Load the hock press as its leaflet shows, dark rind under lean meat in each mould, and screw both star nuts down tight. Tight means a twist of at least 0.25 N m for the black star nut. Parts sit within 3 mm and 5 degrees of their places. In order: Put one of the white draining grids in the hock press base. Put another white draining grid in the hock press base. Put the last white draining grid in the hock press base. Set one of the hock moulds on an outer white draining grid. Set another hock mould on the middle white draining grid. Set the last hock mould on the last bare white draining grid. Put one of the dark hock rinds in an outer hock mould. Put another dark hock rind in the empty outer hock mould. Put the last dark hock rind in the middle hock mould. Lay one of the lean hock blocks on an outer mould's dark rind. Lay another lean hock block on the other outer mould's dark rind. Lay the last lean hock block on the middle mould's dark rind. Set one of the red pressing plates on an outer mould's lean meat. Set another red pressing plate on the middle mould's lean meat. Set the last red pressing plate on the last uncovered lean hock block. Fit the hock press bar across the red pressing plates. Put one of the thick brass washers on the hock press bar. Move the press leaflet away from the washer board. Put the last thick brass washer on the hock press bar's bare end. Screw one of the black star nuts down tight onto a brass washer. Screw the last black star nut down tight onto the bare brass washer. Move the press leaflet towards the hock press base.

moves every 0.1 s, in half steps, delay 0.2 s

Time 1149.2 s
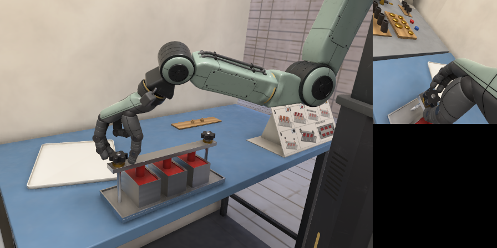C520 R465578403498600501406498535044t519524649i531587650m508588650r487548579e577531422

Rt500504500i500495500m500496500
Rt500505500i500495500m500495500
Rt500499500i500495500m500495500
Ri499500500
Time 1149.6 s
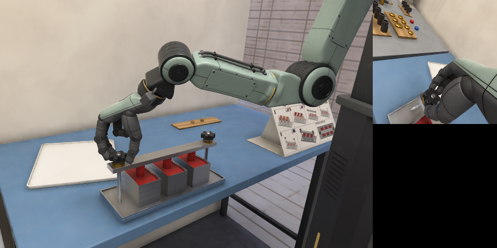C520 R465578403498600501406498535033t519529649i531581650m508582650r487548579e577531422

Rt501507498i499496499m500499499
Rt502520495i498491497m500494497r500500498
Rt503530492i498486496m499489496r500500496
R500500500i498486496m499489496
Rt503529491i498484495m500490496r500500496
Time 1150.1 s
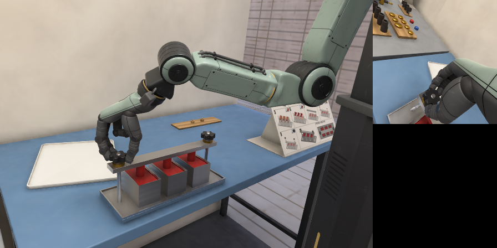C520 R465578403499600501406498535028t519532648i530580650m508577648r487548578e577531422

Rt504530490i498482495r500500497
R497500501500516500500m500493497r500500497
R498500499500542500500r500501497
R501500498500560500500
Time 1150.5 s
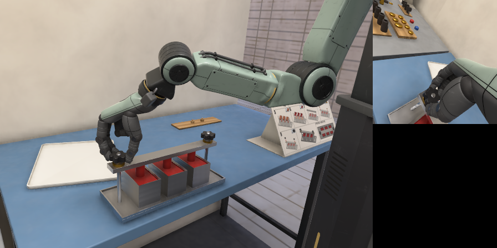C520 R465578403499600500407498537024t519533648i531579650m508574648r487548573e577531422

R501500498500568500500t506532489i497480494m500490496r500501497
R500500500501572498500
R501500498501572498500r500501498
R501500498501570498500
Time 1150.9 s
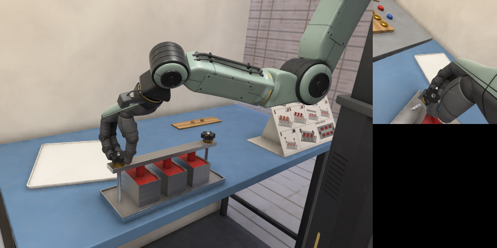C520 R465578403498600500432499574024t516534648i532579650m508575648r487550570e568527415

R501500498501570498500t509532489m499489496r500502498
R501498498501558498500
R502498501501530498500
hold
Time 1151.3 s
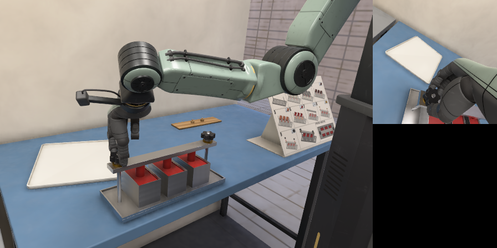C520 R466578402499600501479498598023t516534648i532578650m508574648r487551568e554519408

Rt510533489i496480494
hold
R500498500500510500500
R501498498500532500500
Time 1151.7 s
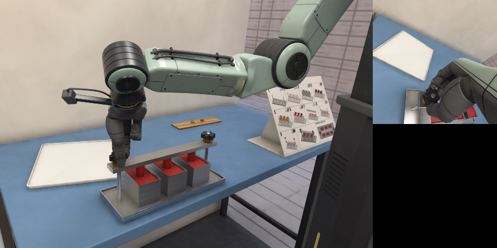C520 R466578402500600502486498599024t517533648i531578650m508574648r487552567e553519407

R503498499500538500500t508534488i497478492m500489496
R502498501500522500500
R502498501
hold
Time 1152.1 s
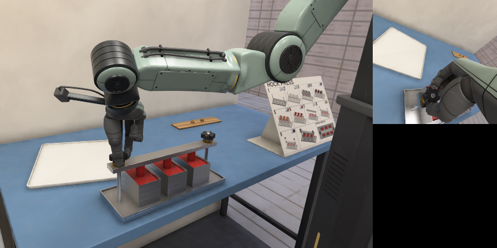C520 R466578402500600502505498600023t518534649i532578651m508574648r487552567e547514405

hold
Rt505520495i497488497m499494498
Rt500502500i500499500m500499500
Rt500499500i500501500m500501500
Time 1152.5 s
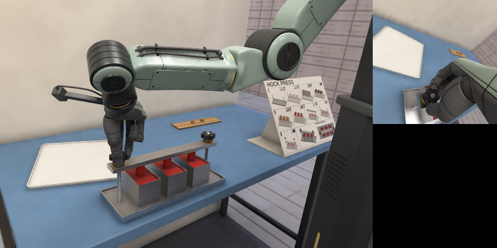C520 R466578402500600502506498600023t518533649i532578650m509574649r487552567e547514405

hold
Ri500501500m500501500
Rt501500500m500501500
Rt501497500i500504500m500505500
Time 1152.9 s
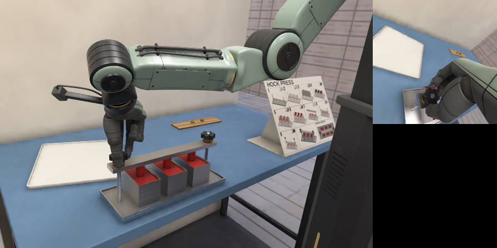C520 R466578402500600502506498600028t517531649i533581651m509576649r487552567e547514405

Rt502493499i499508499m500511500r500498505
Rt502490499i499511498m500514500r500497508
Ri498509499m500512501r500497508
Rt501496500i499504500m500506501r500499507
Rr500500505
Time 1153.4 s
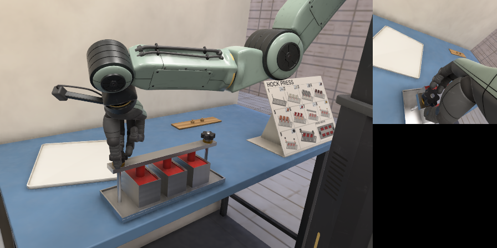C520 R466578402500600502506498600050t519521648i532591649m509590649r487549574e547514405

R500500500500486500500
R499500502500458500500
R500500504500436500500
R501500506500430500500
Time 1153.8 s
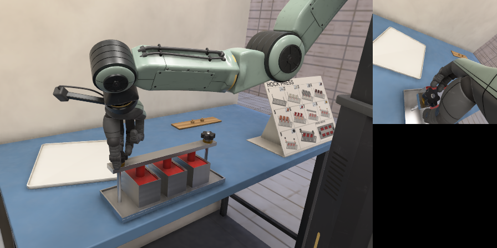C520 R466578402500600502491498600052t520520648i531592650m509592650r487549579e551517407

R501500506500428500500
R498500503499428502500
R497502501499430502500
R497500501499430502500
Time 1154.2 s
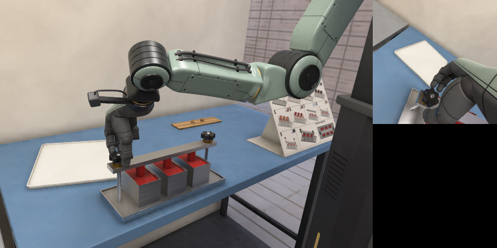C520 R465578403500600501440499580052t520520648i531592650m509592650r487549579e566527414

R498500503499430502500
R498500503499432502500
R497500501499436502500
R496500500499440502500
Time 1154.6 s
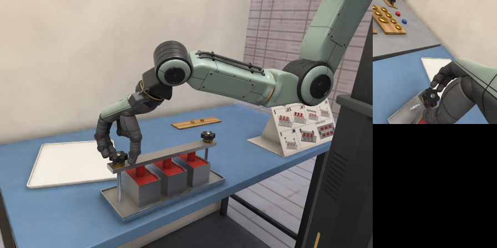C520 R465578404499600501408499539052t520520648i531592650m509592650r487549579e576531422

R496500500499442502500
R496498500497444501500
R497500501498444499500
R497500501498444499500
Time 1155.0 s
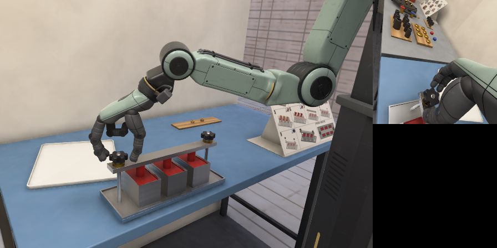C520 R464578403499600501400499494052t520520648i531592650m509592650r487549579e579532426

R497500498497444501500
R497500498497444501500
R497500501498462499500
R497498501498486499500
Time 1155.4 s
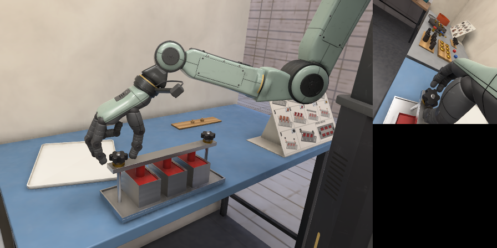C520 R464578403498600500412499453052t520520648i531592650m509592650r487549579e574531428

hold
R503500499500500500500
Rt500501500i500499500m500499500
Rt500505500i500496500m500495500
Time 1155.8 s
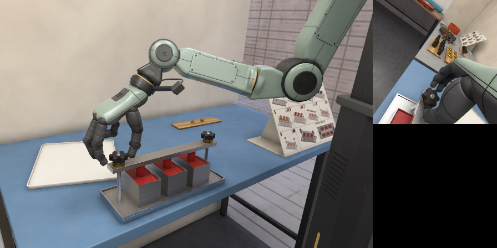C520 R463578403499600499415499447052t520520648i531592650m509592650r487549579e572530429

Ri500495500
Ri500495500m500495500
Rt500503500i500495500m500495500
Rt500503500i500495500m500495500
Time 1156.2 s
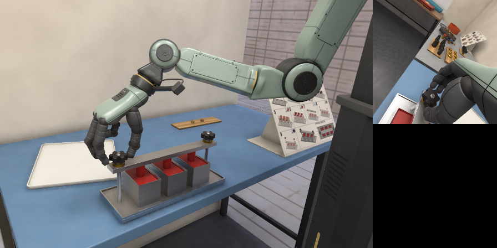C520 R463578403499600499415499447043t520525648i531587650m509587650r487549579e573530429

Ri500495500m500495500
Rt500503500i500495500m500495500
Rt500503500i500495500m500495500
Rt500503500i500495500m500495500
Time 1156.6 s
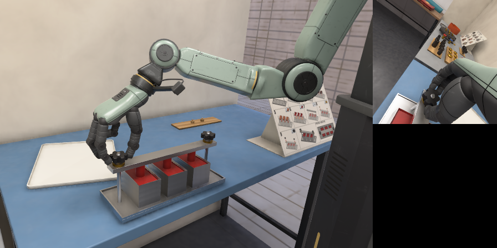C520 R463578403499600499415499447034t520528648i531581650m509580650r487549579e573530429

Rt500499500i499500500m500495500
Rm500494500
Rm500494499
Rm500493499
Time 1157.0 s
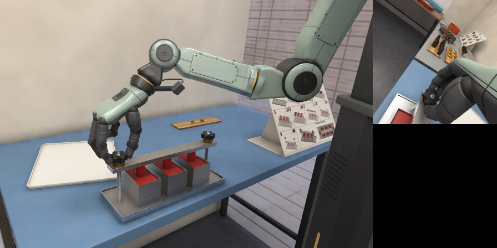C520 R463578403499600499415498447031t520528648i531580650m509576651r487549579e572530429

Rm500493499
Rm500493499
Rt500501500i500499500m500498499
Rt500510499i500494499m499494497r500500499
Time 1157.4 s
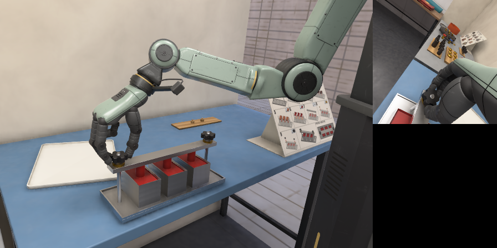C520 R463578403499600499415498447029t520527648i530581650m509571651r487549579e572530429

Rt502522495i499489497m499489494r500500496
Rt503532491i498484495m499483492
Rr500500496
Rt503530490i498484495m498482492r500500497
R503498499500502500500t503530490r500500497
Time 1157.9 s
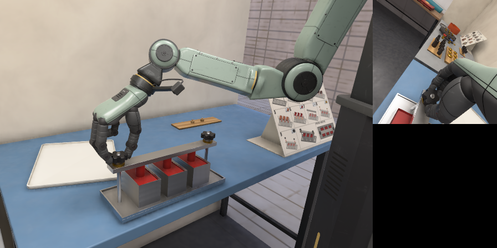C520 R463578403499600499415499447024t520531648i531578650m509571650r487549576e572530429

R503500499500520500500r500501497
R502500501500544500500r500501497
R503500502500556500500
R503500502500558500500r500501497
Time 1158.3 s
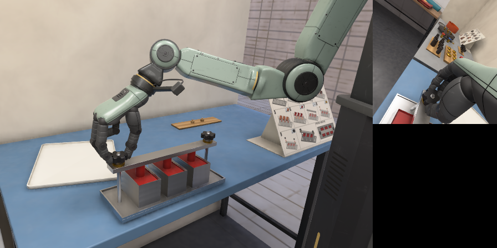C520 R463578403499600499410499457023t518532648i531577650m507571651r487549572e575531428

R504500500500558500500
R504500500502560501500
R504500500502560501500m500481491r500501499
R504500500500560500500
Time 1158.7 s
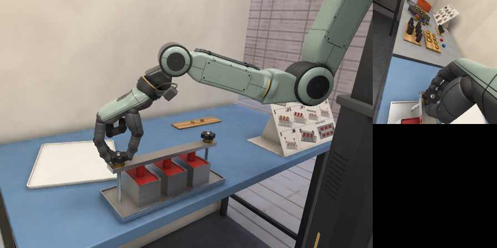C520 R464578404499600500400499499023t518532648i531577650m507571651r487551568e579532425

R504500500500548500500
R503498499500524500500
hold
hold
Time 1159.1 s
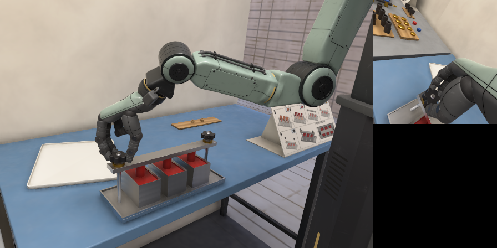C520 R465578404498600500407498536023t518532648i531577650m507571651r487551568e577531422

R503500499501530498500t506530490
R506500499501558498500
R505500496502568501500
R505500496502570501500
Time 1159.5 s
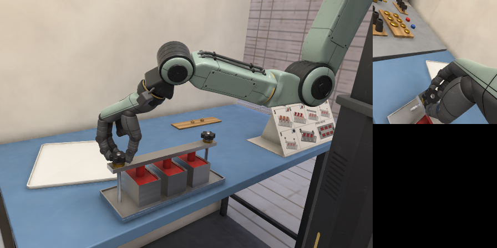C520 R465578404499600500414499550023t518532648i531578650m507571651r487551568e574530419

R505500496500570500500
R503500495499570497500
R503500495499570497500
R503498495501564498500
